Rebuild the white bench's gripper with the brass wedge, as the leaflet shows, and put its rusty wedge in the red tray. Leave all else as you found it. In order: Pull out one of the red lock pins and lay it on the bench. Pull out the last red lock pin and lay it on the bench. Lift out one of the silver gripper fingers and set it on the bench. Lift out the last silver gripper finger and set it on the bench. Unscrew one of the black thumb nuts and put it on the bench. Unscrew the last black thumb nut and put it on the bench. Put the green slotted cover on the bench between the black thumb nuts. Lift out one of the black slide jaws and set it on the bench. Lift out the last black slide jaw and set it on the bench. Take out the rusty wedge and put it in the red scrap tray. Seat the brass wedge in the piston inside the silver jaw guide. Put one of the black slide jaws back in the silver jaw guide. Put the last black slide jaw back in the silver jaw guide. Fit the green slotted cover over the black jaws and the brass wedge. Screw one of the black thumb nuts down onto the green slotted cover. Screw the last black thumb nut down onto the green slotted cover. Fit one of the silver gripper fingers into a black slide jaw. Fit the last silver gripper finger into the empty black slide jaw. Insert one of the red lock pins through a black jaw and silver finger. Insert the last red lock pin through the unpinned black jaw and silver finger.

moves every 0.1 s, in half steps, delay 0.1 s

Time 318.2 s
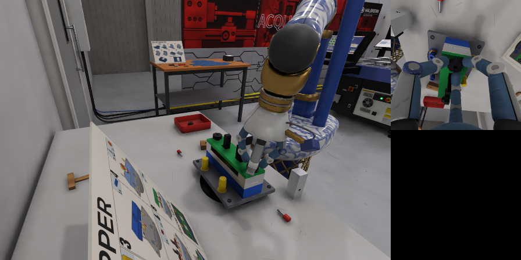C526 R533567345493599515404497471026t500478646i518511646m483510645e576489405

R500500500509400483500
R500502500507400484500
R500500500507400484500t500499500i501500500m498501501
R500498500507400484500i501500500
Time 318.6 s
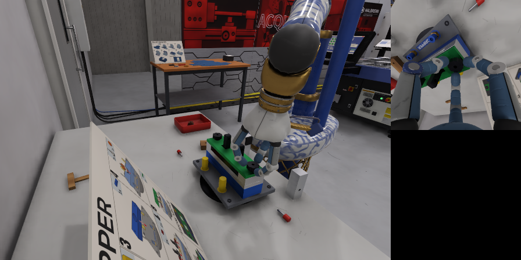C526 R533567345493599515441508420028t500478646i519512646m482510645e573488406

R500500500507402484500
R501500502505408485500m499501501
R499500503496446489500
R498500504485490490500t500499500i501500500
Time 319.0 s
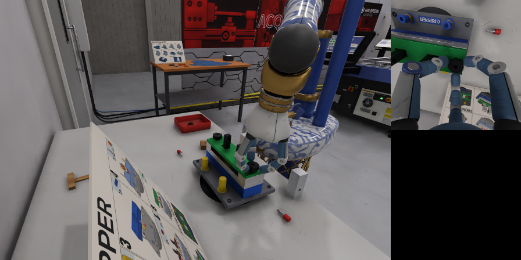C526 R533567345493599514514515402030t500477646i520512646m480511646e569486409

R498500504479514491500
R498500504480516493500
R499498503488510495500
hold
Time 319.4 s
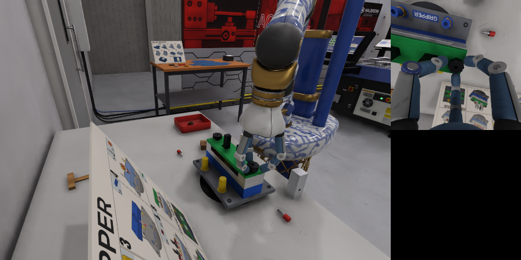C526 R533567345499600502510502400031t500476646i520512646m480511647e568483414

R500500500499502498500
hold
R500500500t500502500i498499500m502499500
Rt500504500i497498500m504498500
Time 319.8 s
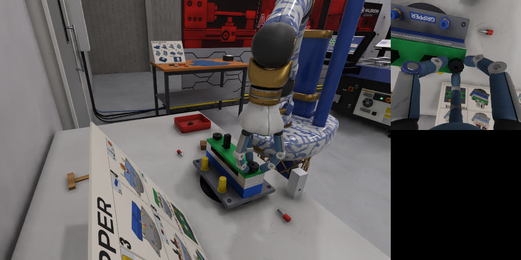C526 R533567345500600500507500400031t500476646i521512646m480511647e567482415

Ri497498500m504498500
Rt500504500i496498500m504498500
Rt500499500i501500500m505497500
Rt500503499i496497498m505497498
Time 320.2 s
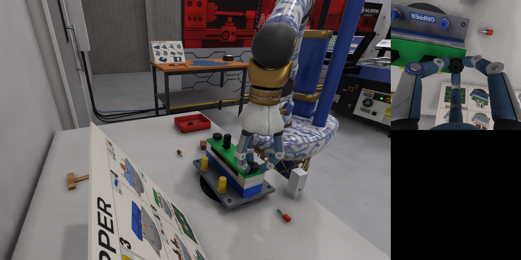C526 R533567345500600500507500400025t500479646i518511647m483510647e567482415

Rt500510495i486492493m513492492
Rt500514494i482490491m517490490
R500500500500508500500
R500498500498546501500t500512495
R500498500498578501500
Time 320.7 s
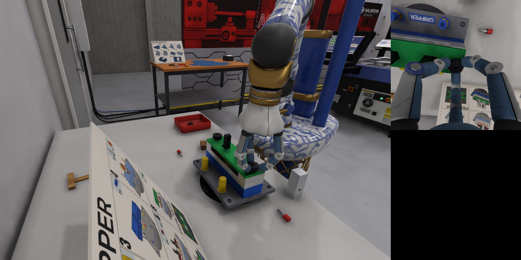C526 R533568345500600500501500400021t500481646i517509646m485509646e568483415

R500498500500562500500i483493492m515490491
Ri482494491m513488491
Rt500512494i480495490m514486490
Rt500514493i478494488m515485488
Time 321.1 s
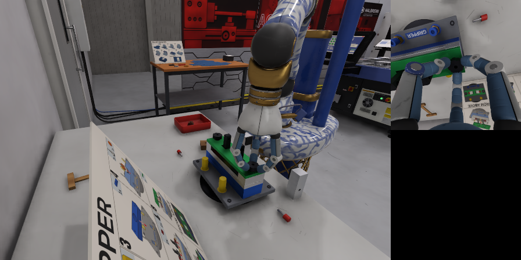C526 R533567345500600500468500405021t500481646i518507646m487511646e569483414

R501498502500506500500t500517491i475492486m519483485
R501498502500536500500
R503498501498570501500m518482486
R502498499498584501500
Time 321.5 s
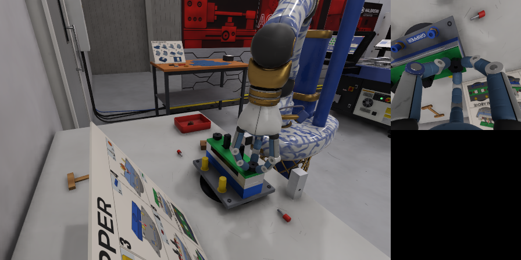C526 R533568345500600500452500412020t500481645i517509645m487511646e570483414

R502498499500588500500e521502488
R502498499500588500500
R502498499500584500500i476493487m516480486
R502498499498554501500m515478486
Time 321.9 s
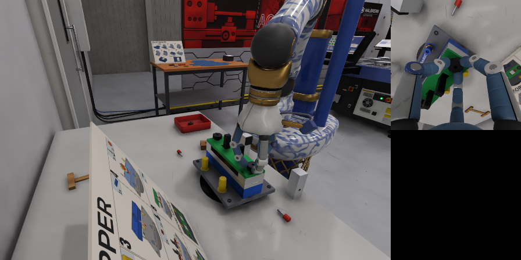C526 R533568345500600500410500457020t500481645i517507645m489513646e573483412

Ri475495487m514476486
R502498499500506500500
Ri475496487m513474485
hold
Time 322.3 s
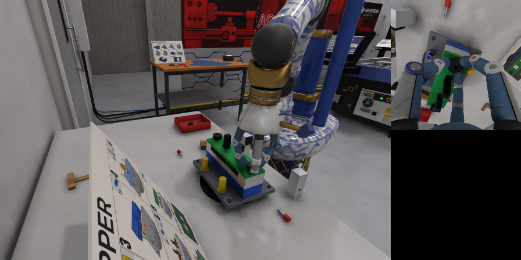C526 R533568345500600500404500472020t500481646i517506645m489513645e574483411

Rt500513494i483494491m512481489
Rt500505498i493499497m504494497
R502496499t500499500i501500500m499500500
Rt500499500i501501500m499500500
Rt500498500i501501500m498500500
Rt500498500i502501500
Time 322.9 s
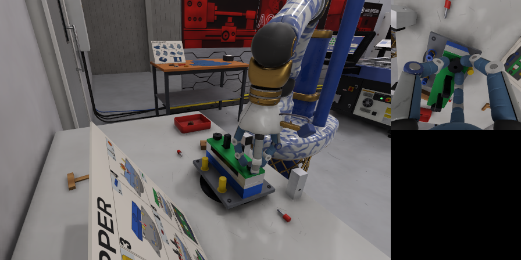C526 R533567345500600500404500473025t500479646i519507646m487515646e575483411

Rt500495500i504503500m494501500
Ri504504501m491500500
Ri503505501m490499500
Rm495499500
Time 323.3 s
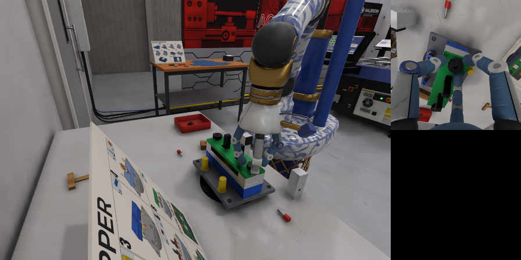C526 R533567345500600500404500473035t500474646i522510646m480515646e575483411

Rm498499500
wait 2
R500492500i500501500
R500484500
R500476500
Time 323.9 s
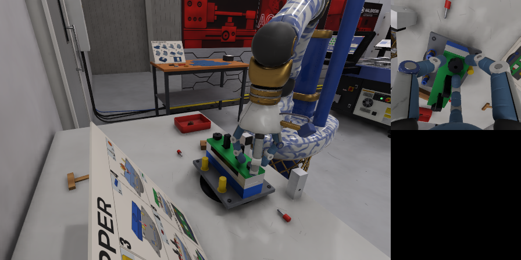C526 R533567345500600500404500473038t500473646i523513646m477514646e575483411

R501472502500498500500t500496500i504502500m497501500
R514472504500492500500t500495500m496502500
R529474506500484500500
R548484511500474500500i502501500
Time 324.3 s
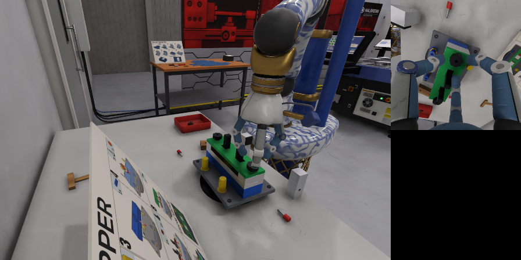C526 R534561345500600500404500471043t500470646i525515646m475515646e575481413

R560492516500466500500
R566498518500462500500
R567502517502464499500
R567514517502464499500
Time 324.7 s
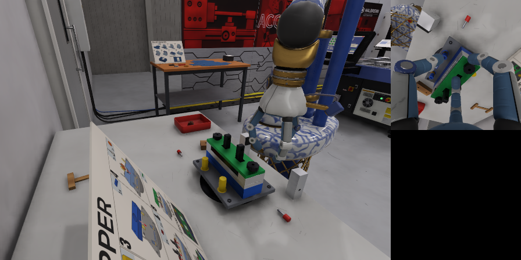C526 R547559349500600499415499447047t500468646i527516647m473516646e581475421

R566528518502464499500
R563538517500464500500
R557542515500468500500
R541540511502478499500
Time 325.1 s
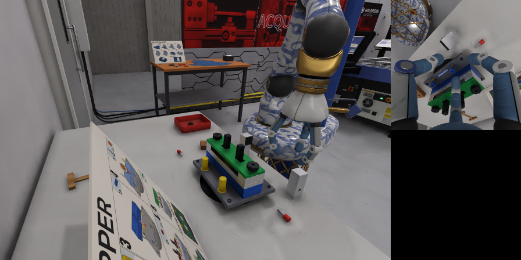C526 R561566352499600500432499427047t500468646i527516647m473516646e584473425

R522536506502488499500
R508522502
R501508502
hold
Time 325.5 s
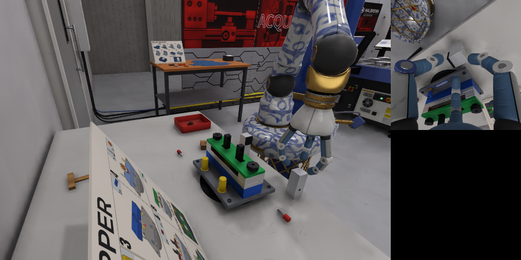C526 R565572354499600501438500422047t500468646i527516647m473516646e585474424

hold
R499508498
R499518498
R499528498
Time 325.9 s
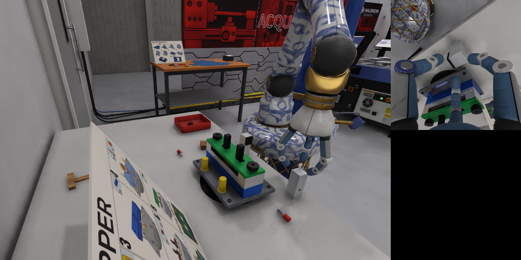C526 R565573354500600500438500422047t500468646i527516647m473516646e585474423

R499532498
R500536500
R500538500
R501532502
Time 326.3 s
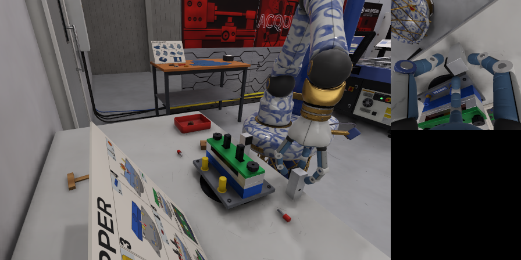C526 R565579353500600501438500422047t500468646i527516647m473516646e584476420

R500524500
hold
R500504500
hold
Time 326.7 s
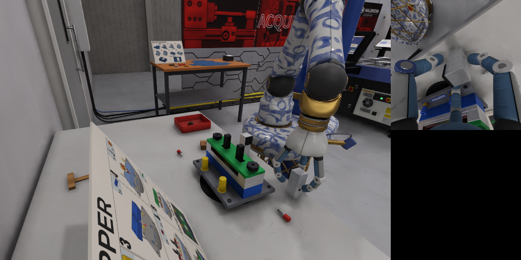C526 R565585353500600501438500422047t500468646i527516647m473516646e584477418

Rt500504500i496498500m504498500
hold
Ri496498500
Rt500504500i496498500m503498500
Ri496498500m503498500
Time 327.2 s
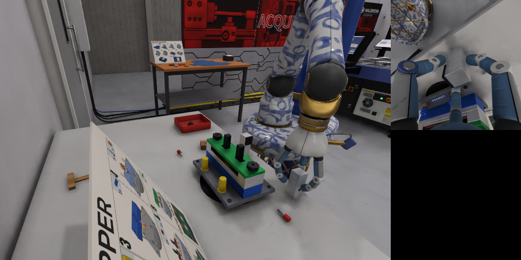C526 R565585353500600500438500422040t500472646i524514647m476514646e584477418

Rt500504500i496498500m503498500
Rt500504500i500499500m503498500
Rm503498501
Rt500498500i501500500m504498500
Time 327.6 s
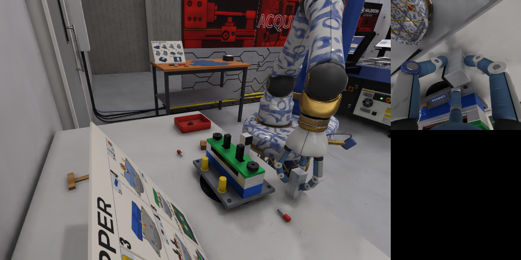C526 R565585353500600500438500422033t500476646i521512647m479512646e584477418

Rt500502499i495497498m503498498
Rt500505498i492496497m505497497
Rt500505499i494497498m503498498
Rm504497498
Ri495497498
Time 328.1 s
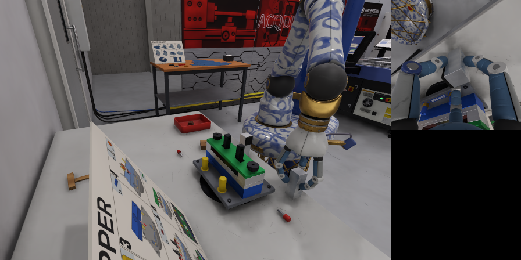C526 R565585353500600500438500422030t500476646i520512646m480512646e584477418

Rt500504498
Ri495496498m505496498
Rt500505498
R500494500
R500482500
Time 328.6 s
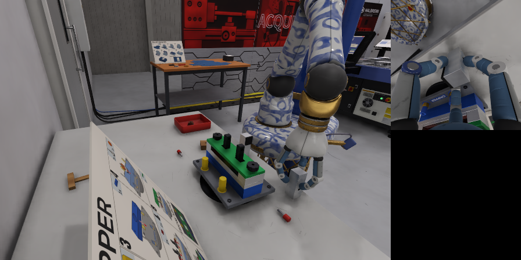C526 R565585353500600501438500422030t500477646i520511646m480512646e584477418

R497464502m505495497
R489446502
R479428503i494496498m506495497
R468414505500498500500t500506498
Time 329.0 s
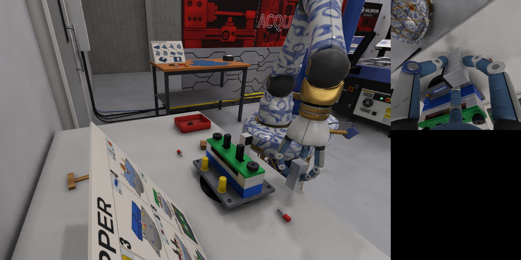C526 R564576354500600500438500422030t500476646i520511646m480511646e584475421

R461406504
R458404503m506495497
R455408505
R447412508500498500500
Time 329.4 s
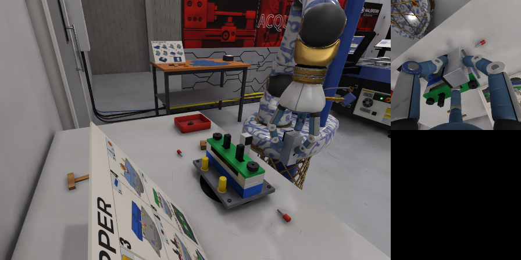C526 R556557354500600500439500421029t500477646i519510646m480511646e582472428

R433428508
R418452510502496499500
R409476511e476514479
R406492513500496500500
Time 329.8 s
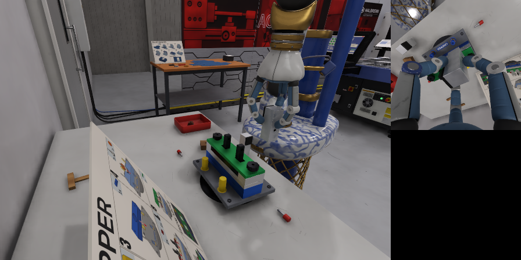C526 R541543356500600500440500420029t500477646i519510646m480511646e578472429

R427506510
R456522507
R483524503501500502500
R496512500
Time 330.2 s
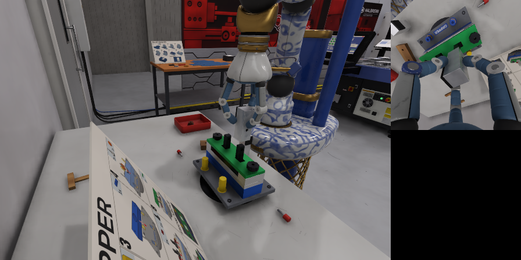C526 R527546358501600500441501419029t500477646i519510646m480511646e573475425

hold
hold
hold
R501502497500502500500t500507497m506494497
R502508496501504497500
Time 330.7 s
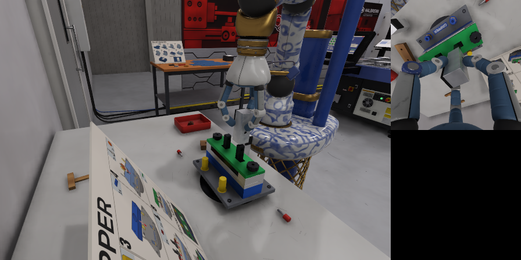C526 R527547358500600500441500419029t500477646i519510646m480511646e573475424

R502514496
R500520500
R498526501
R500530500
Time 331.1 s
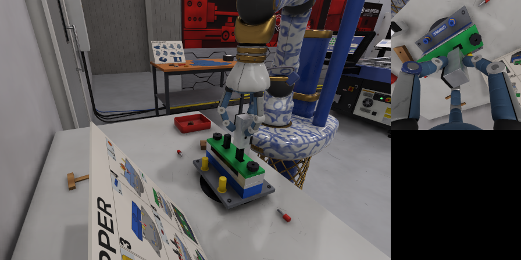C526 R527551357501600501440501420029t500477646i519511646m480511646e572476423

R500530500
R501528502
R499526503i496496498
R500520500
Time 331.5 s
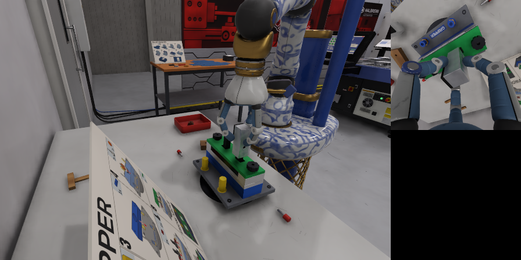C526 R527557357501600501440501420029t500477646i519511646m480511646e572477422

R500510500
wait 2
R500500500t500503499i498498499m503497499
Rt500500499i499500500m501500500
Rt500499500i501501500m499500500
Rt500499500i502501500m498501500
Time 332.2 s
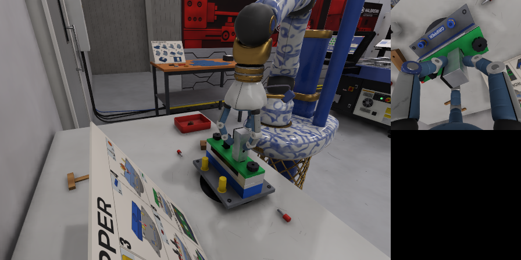C526 R527559357501600501440501420032t500475646i520511647m479512646e572477421

Rt500498500i502501500m498501500
Rt500497500i503501500m497501500
Rt500494500i506504500m495503500
Rt500496500
hold
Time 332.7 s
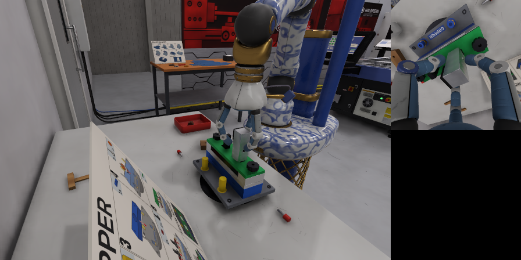C526 R527559357501600501440501420043t500470646i525514647m474514646e572477421

Rt500499500
Ri501501500m499501500
hold
R500494500
R500484500
R500472500
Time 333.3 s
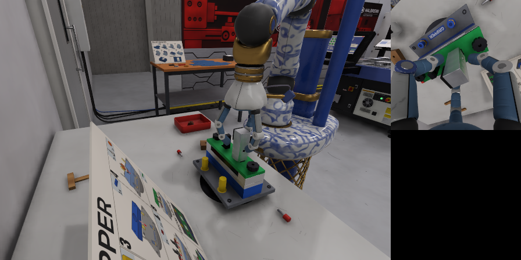C526 R527559357501600501440501420047t500469646i527516647m473516646e572477421

R500464500
R500458500
R500454500
R502458508500496500500
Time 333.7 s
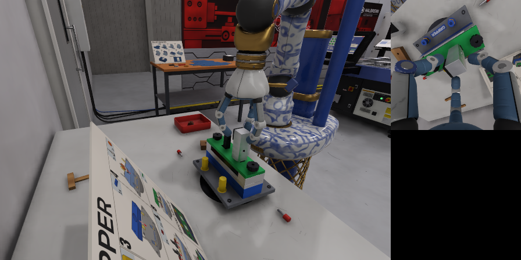C526 R527552357501600501440501420047t500469646i527516647m473516646e572476423

R507466519500488500500
R512478532500476500500
R519488545500468500500
R520496551500462500500
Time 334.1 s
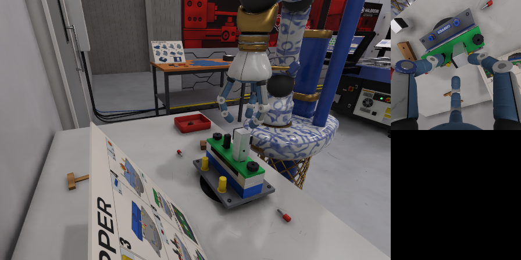C526 R529545361501600500447501415047t500469646i527516647m473516646e573473428

R521498553500460500500
R521498553502460499500
R522498554502462499500
R522504554502462499500
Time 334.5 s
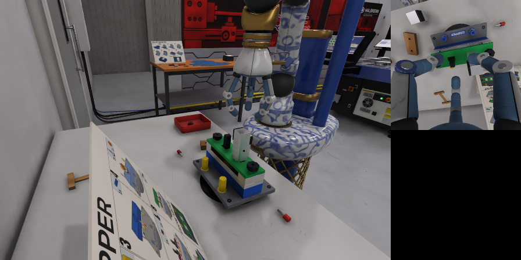C526 R534544373500600500477500403047t500469646i527516647m473516646e578468441

R520510555500462500500
R519522554500462500500
R521540553502462499500
R521556553502460499500
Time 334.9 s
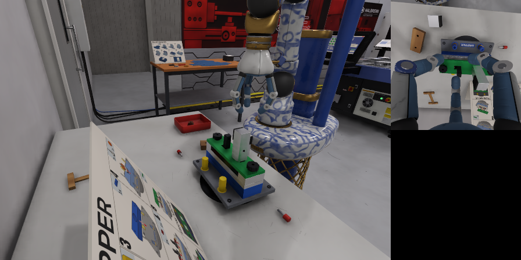C526 R537547383500600500501500400047t500469646i527516647m473516646e581466450

R521564553500460500500
R519568554500462500500
R520570551501464502500
R517564541501472502500
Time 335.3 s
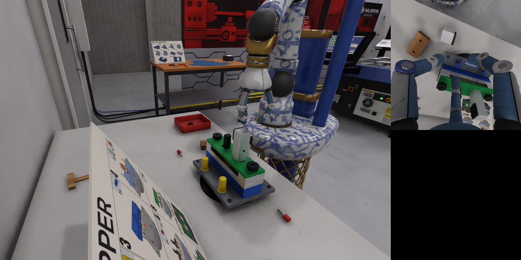C526 R542560395500600500530500405047t500469646i527516647m473516646e583465456

R511552526500482500500
R503534512
R500516504502498499500
hold
